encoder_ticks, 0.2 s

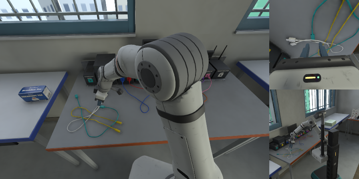R joints -54 26 104 24 39 -63, 344 493 67, -7 33 -94, -98 -19 0, 33. Torso joints 391. Base. Head 17 46. Camera 1 174 603, 66 21 -72, 30 -95 0
1429,2338,3235,2316,2488,1326,33,391,0,0,2048,2246,2569

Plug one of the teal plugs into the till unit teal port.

1430,2343,3243,2320,2474,1321,33,391,0,0,2048,2246,2569
